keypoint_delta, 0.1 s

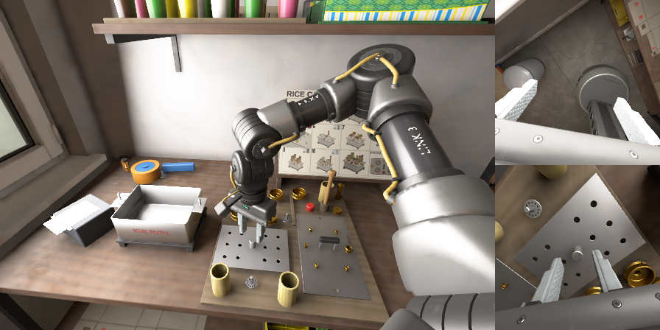R 10 464 415, 0 100 0, -82 0 58, 42. L -502 260 -57, 0 100 0, 76 0 65, 110. Base. Head -34 32. Camera 540, 0 53 85, 100 0 0

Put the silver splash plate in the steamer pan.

R502505504499500498502500501 L500500499 B500500500
